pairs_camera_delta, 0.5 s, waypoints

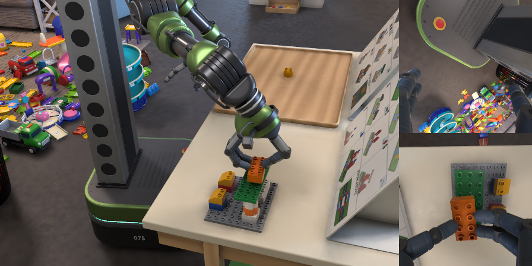R 123 73 999, 6 82 56, -96 -10 25, 21, tips 0 -19 128, 12 20 131, -12 20 130. L -73 -211 1979, -45 76 47, -83 -15 -54, 126, tips 0 75 145, 12 -74 147, -12 -74 147. Base. Camera 1478, -6 -83 -56

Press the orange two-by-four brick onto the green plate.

R: position x=-1 y=+8 z=-3 rotation rx=-0.3 ry=+4.5 rz=+3.1 grip=-15 thumb thumb_x=+0 thumb_y=+15 thumb_z=-10 index index_x=+0 index_y=-13 index_z=-7 middle middle_x=+0 middle_y=-12 middle_z=-6 | L: position x=+0 y=+0 z=+0 rotation rx=-0.1 ry=+0.0 rz=+0.0 | base forward=+0 left=+0 turn_left=+0.0
